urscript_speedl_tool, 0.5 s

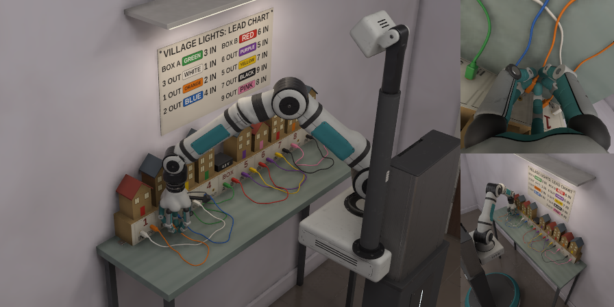R -157 1331 1815, -1 100 1, -87 0 -50, 17, tips 0 -16 147, 16 -5 146, 9 13 146, -9 15 147, -16 -7 147. Base. Camera 2229, 1 50 86, 100 -1 0

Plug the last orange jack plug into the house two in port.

speedl(in_tool([-0.002, 0.001, 0.001, 0.00, 0.00, -0.01]), a=5)
rq_move(233)
set_thumb([0.000, 0.000, 0.000])
set_index([0.000, 0.000, 0.000])
set_middle([0.000, 0.000, 0.000])
set_ring([0.000, -0.004, -0.002])
set_little([0.003, 0.002, 0.000])
set_base([0.000, 0.000, 0.000])
